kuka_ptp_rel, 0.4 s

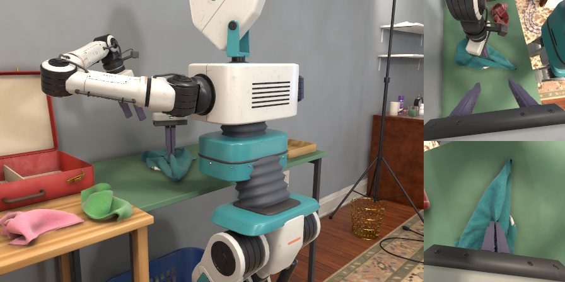R joints 86 12 -87 89 -94 92 -80, 447 -2 65, 0 0 -100, 40 92 0, 3. L joints 105 58 -81 109 -62 89 -33, 409 175 241, 1 -38 -92, -100 -3 0, 81. Torso joints 312. Base. Camera -757 835 421, 74 -65 -20, -66 -75 0

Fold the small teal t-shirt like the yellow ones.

R: PTP_REL {A1 2.42, A2 2.12, A3 2.12, A4 3.90, A5 2.59, A6 2.63, A7 3.32}
R: GRIP(5.9)
